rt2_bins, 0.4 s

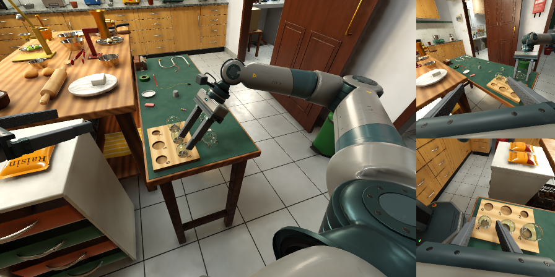R 526 -221 75, 5 64 -77, 99 -14 -5, 59. L 611 54 217, 47 -82 -33, -86 -51 4, 128. Camera 124 -46 489, 61 -40 -69, -55 -84 0

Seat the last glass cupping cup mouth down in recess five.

0 131 114 137 102 152 85 132 128 128 128 128 128 128 0
